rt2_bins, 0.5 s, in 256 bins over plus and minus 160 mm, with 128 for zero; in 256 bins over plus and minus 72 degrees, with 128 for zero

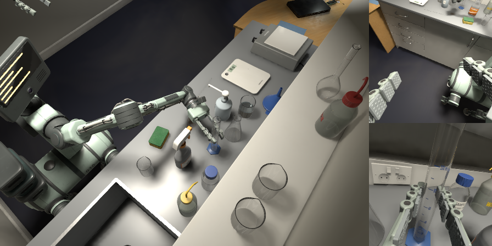R 458 -700 130, -34 -94 -10, -94 34 0, 29. L 432 313 333, 27 -75 -61, -83 -50 25, 116. Camera 25 -925 1010, 39 36 -85, 62 -78 -4

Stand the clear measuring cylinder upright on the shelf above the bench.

0 128 128 163 128 128 128 255 128 128 128 128 128 128 0
